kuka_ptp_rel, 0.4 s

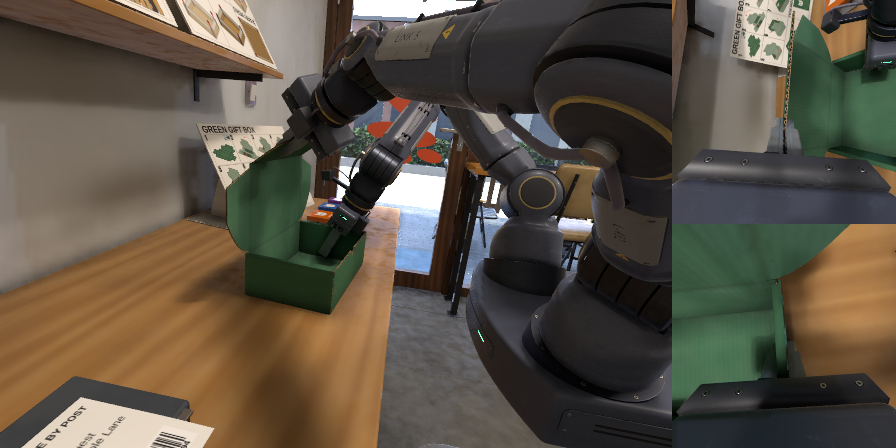R joints 8 39 32 116 -88 46 91, 490 -116 842, 45 -5 -89, -12 -99 0, 9. L joints 43 45 90 107 -85 43 -39, 542 53 1074, 67 -51 -54, -59 7 -80, 2. Torso joints 447. Base. Camera 355 634 1125, 15 -95 -28, -98 -18 9

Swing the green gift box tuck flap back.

R: PTP_REL {A1 0.10, A2 -0.82, A3 0.63, A4 -0.06, A5 1.77, A6 0.37, A7 -1.38}
R: GRIP(49.1)
L: PTP_REL {A1 -0.39, A2 -0.24, A3 -0.09, A4 -0.20, A5 0.27, A6 0.61, A7 -0.05}
L: GRIP(40.3)
